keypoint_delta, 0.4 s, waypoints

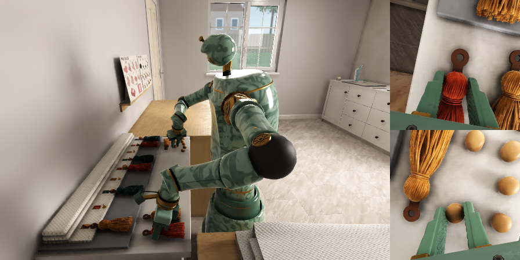R -130 545 1099, -17 94 29, 85 -1 53, 23. L -133 542 470, -33 94 -1, -3 0 100, 29. Base. Camera 1350, 0 37 93, 100 1 0

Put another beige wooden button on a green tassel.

R480460484511499503470499483 L479461511502501470500501529
